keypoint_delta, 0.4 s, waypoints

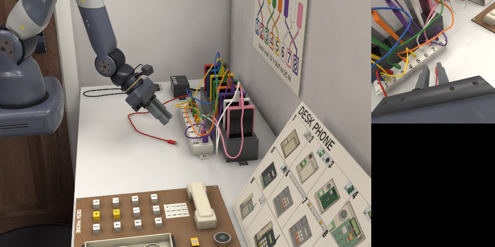R -63 654 1362, 69 71 -17, -25 1 -97, 21. Base. Camera 1535, 0 44 90, 100 1 0

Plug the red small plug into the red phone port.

R516547521493501452472501461 B500500500
